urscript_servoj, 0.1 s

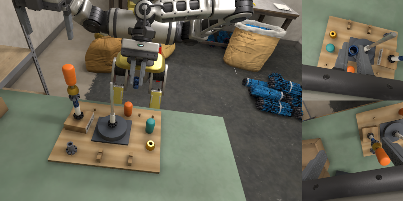R joints 155 43 -124 89 -47 107 -142, 379 -257 322, 0 0 -100, 0 100 0, 110. L joints 134 18 -103 111 90 -77 -88, 440 13 228, 64 -1 -77, -1 -100 0, 16. Torso joints 300. Base. Camera 906 39 607, -72 5 -70, -5 99 12
servoj([2.7030, 0.7563, -2.1631, 1.5591, -0.8176, 1.8612, -2.4710]) # right
rq_move(0) # right
servoj([2.3451, 0.3148, -1.8056, 1.9348, 1.5662, -1.3392, -1.5362]) # left
rq_move(217) # left
set_torso([0.300])
set_base([0.000, 0.000, 0.0000])

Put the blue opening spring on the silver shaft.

servoj([2.7027, 0.7576, -2.1635, 1.5603, -0.8182, 1.8599, -2.4711]) # right
servoj([2.3502, 0.2521, -1.7456, 1.7614, 1.6207, -1.3650, -1.6916]) # left
rq_move(254) # left
